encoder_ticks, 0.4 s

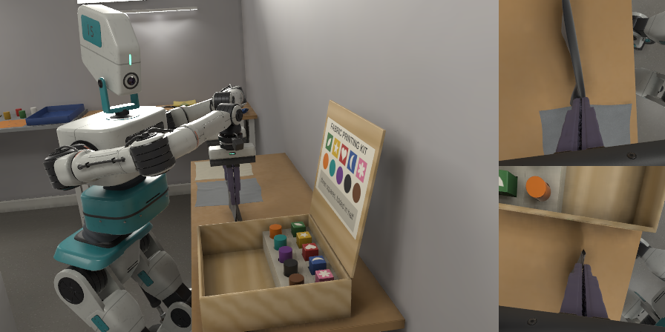R joints 103 11 -88 91 -77 95 143, 416 12 131, 0 0 -100, -88 -47 0, 2. L joints 105 55 -85 131 -71 97 16, 318 195 131, 0 0 -100, -88 -48 1, 2. Torso joints 267. Base. Camera 883 -1063 642, -34 88 -33, 94 34 -5
3221,2171,1051,3085,1170,3124,3676,2,3248,2670,1081,3538,1237,3153,2234,2,267,0,0,2048

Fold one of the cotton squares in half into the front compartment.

3294,2166,1086,3028,1237,3186,3645,0,3322,2626,1142,3461,1343,3231,2238,0,268,0,0,2048
